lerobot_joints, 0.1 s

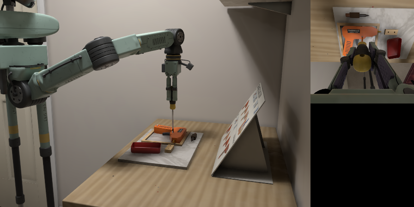R joints -8 115 -89 75 -66 97 66, 612 432 208, 0 0 -100, 32 -95 0, 30. Torso joints 608. Camera 1294 -687 449, -56 80 -21, 82 57 0
{"j1.pos": -8.2, "j2.pos": 114.6, "j3.pos": -89.4, "j4.pos": 74.8, "j5.pos": -66.5, "j6.pos": 96.7, "j7.pos": 65.9, "grip.pos": 25, "t1.pos": 608.1}

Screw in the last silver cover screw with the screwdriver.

{"j1.pos": -8.2, "j2.pos": 114.7, "j3.pos": -89.8, "j4.pos": 74.8, "j5.pos": -66.3, "j6.pos": 96.5, "j7.pos": 96.8, "grip.pos": 0, "t1.pos": 607.9}
